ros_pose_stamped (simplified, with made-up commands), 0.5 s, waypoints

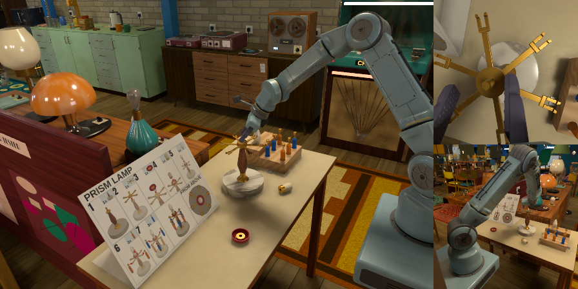R 667 -85 229, 52 23 -82, 40 -92 0, 52. Camera 113 850 760, 52 -71 -47, -82 -56 -6
pose: {position: {x: 0.6675, y: -0.0848, z: 0.2292}, orientation: {x: -0.935, y: -0.194, z: -0.291, w: 0.061}}
gripper: {position: 0.0524}

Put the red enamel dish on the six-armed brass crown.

pose: {position: {x: 0.6636, y: -0.0434, z: 0.3118}, orientation: {x: -0.921, y: -0.252, z: -0.287, w: 0.079}}
gripper: {position: 0.0720}
